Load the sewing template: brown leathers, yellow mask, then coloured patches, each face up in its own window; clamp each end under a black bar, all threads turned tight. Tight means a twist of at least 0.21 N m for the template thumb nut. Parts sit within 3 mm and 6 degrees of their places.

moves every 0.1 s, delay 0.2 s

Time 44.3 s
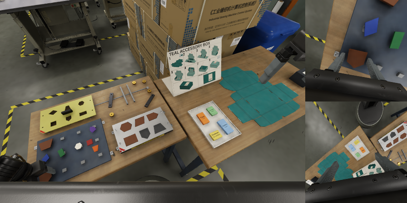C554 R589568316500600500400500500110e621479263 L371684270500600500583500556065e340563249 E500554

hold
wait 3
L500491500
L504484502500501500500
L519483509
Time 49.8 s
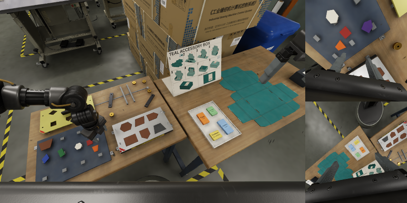C554 R589568316500600500400500500110e621479263 L427672317500600500541500591060e377576308 E500554

L437500492500479500500
L437500493500480500500
L436499493500479500500
L435499493500479500500
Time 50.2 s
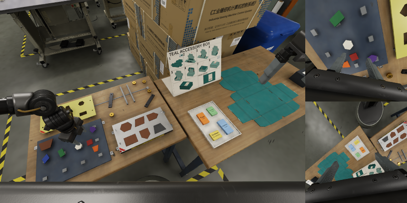C554 R589568316500600500400500500110e621479263 L402672314500600500512500599060e358571291 E500554

L436499492500479500500
L437499492500479500500
L439499493500480500500
L444502494500481501500
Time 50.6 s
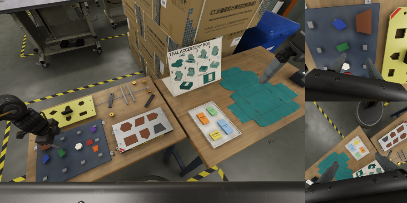C554 R589568316500600500400500500110e621479263 L376672311500600500483500599060e347566273 E500554

L453505494500483501500
L471511496500489501500e499500497
L489514499500495500500e502503505
L499510501
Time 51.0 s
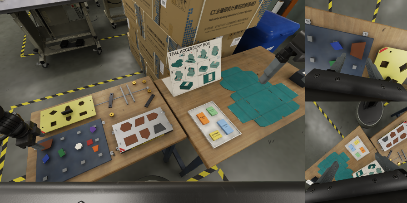C554 R589568316500600500400500500110e621479263 L355673308500600500459500591060e344564263 E500554

hold
L501500500
hold
hold
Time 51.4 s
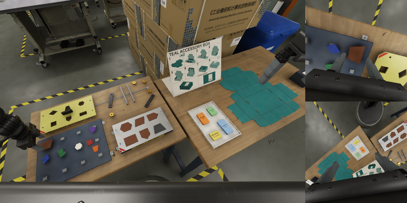C554 R589568316500600500400500500110e621479263 L353676308500600500456500590060e344565264 E500554

L500508499
L501516499
L501520499
L501517500
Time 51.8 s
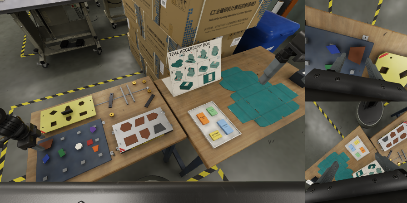C554 R589568316500600500400500500110e621479263 L354678308500600500457500590060e344565265 E500554

L501510500
L500503500
hold
L500500499500500500483
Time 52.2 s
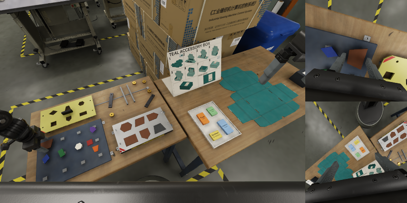C554 R589568316500600500400500500110e621479263 L354684308500600500457500590060e346569267 E500554

hold
hold
hold
hold
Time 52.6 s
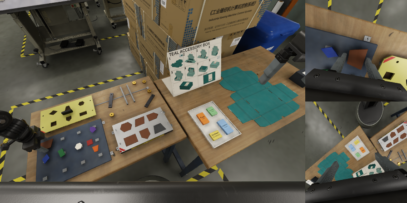C554 R589568316500600500400500500110e621479263 L354684308500600500457500590049e346569267 E500554

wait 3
L500491500
L503484501500503500500
L517483503500512500500
L534488505500523500500
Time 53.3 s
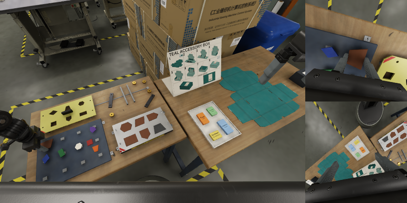C554 R589568316500600500400500500110e621479263 L354683308500600500457500590047e345568267 E500554

L549492508500530500500
L558495510500534500500e510502526
L562496510500535500500
L561497510500535500500
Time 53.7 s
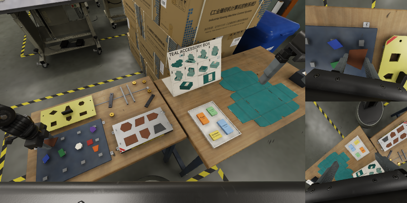C554 R589568316500600500400500500110e621479263 L365678310500600500482500598047e346567269 E500554

L560497509500535500500
L561497509500535500500
L562496510500535500500
L561496510499535500500e535506545
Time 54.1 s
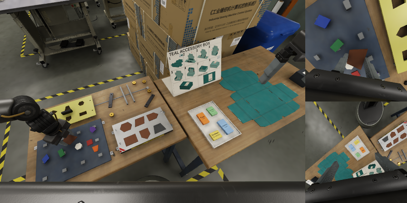C554 R589568316500600500400500500110e621479263 L390676314500600500531500595047e352569282 E500554

L561496510499535500500e539505545
L562496510500535500500e544505544
L561497509500534500500e547506541
L561497510500535500500e551504539
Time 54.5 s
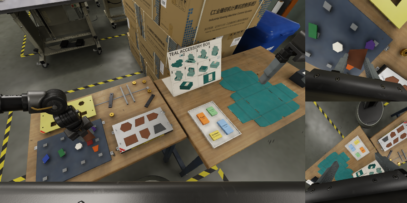C554 R589568316500600500400500500110e621479263 L415675318500600500573500569047e366573300 E500554

L561498509500535500500e556504536
L561499510500535500500e556503531
L562500510500535499500e558503527
L562500510500535499500e560502523
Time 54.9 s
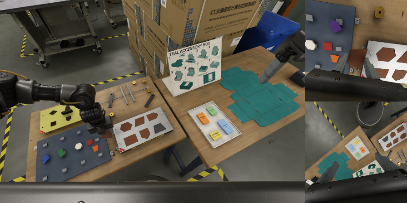C554 R589568316500600500400500500110e621479263 L439674322499600500596500527047e387574316 E500554

L560502509500534500500e561501519
L560503509500535500500
L561504510500535500500
L560504510501535500500
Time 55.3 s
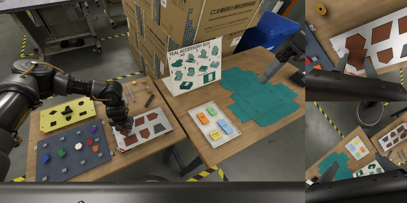C554 R589568316500600500400500500110e621479263 L464674326500600500598500478047e411575326 E500554

L561504509501535499500
L560504509500535499500
L555504509500532500500
L545505507501527500500
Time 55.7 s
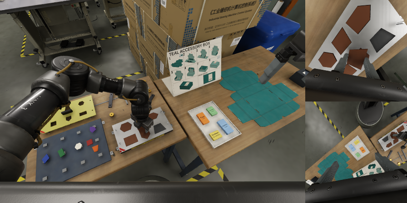C554 R589568316500600500400500500110e621479263 L488676330500600500575500434047e436575329 E500554

L529508505501519499500
L512511502500511499500
L501509501
L499504500500501500500
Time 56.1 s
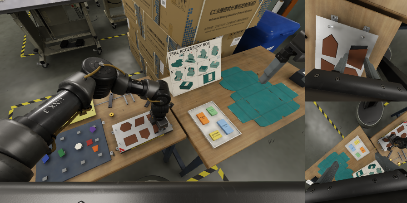C554 R589568316500600500400500500110e620479263 L507678333500600500545500411047e456575326 E500554

hold
hold
hold
L500503499
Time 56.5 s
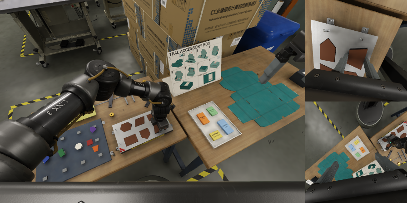C554 R589568316500600500400500500110e621479263 L508680333500600500542500409047e458577325 E500554

L499505500500501500510
L499504500500501500509
hold
hold
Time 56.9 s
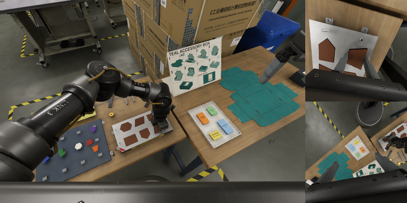C554 R589568316500600500400500500110e621479263 L507682333500600500542500409049e458577325 E500554

hold
L500500500
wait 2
L500492500
L497485500500500500497
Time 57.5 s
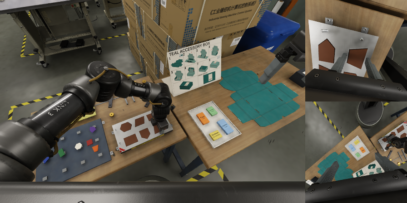C554 R589568316500600500400500500110e621479263 L507682333500600500541500409056e458578325 E500554

L482483503
L464488506
L448492510500500500495e453487511
L441495511499500500495e448487509
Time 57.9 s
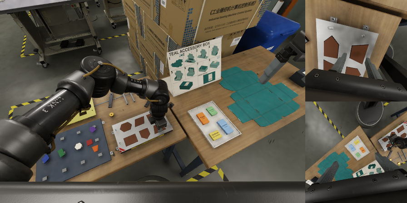C554 R589568316500600500400500500110e620479263 L503677334500600501541501409053e454574327 E500554

L438496512e446487506
L438497511
L438496511
L438497511500500500495
